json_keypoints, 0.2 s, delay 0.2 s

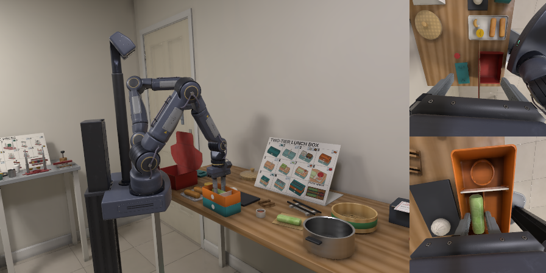R 401 -148 80, 0 0 -100, -93 -37 0, 35. L 355 243 380, 0 0 -100, -94 -35 0, 110. Base. Camera 51 -1419 559, 22 96 -16, 97 -23 -5
{"right": {"points": [400.7, -147.6, 200.2, 426.0, -137.5, 80.2, 375.2, -157.8, 80.3]}, "left": {"points": [354.2, 243.0, 499.8, 293.9, 219.5, 379.7, 415.3, 265.5, 379.9]}, "base": [0.0, 0.0, 0.000]}

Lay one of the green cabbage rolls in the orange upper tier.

{"right": {"points": [392.1, -151.5, 204.0, 425.2, -137.9, 86.2, 374.5, -158.1, 82.4]}, "left": {"points": [354.1, 243.1, 499.8, 293.8, 219.6, 379.7, 415.3, 265.6, 379.9]}, "base": [0.1, 0.1, 0.000]}
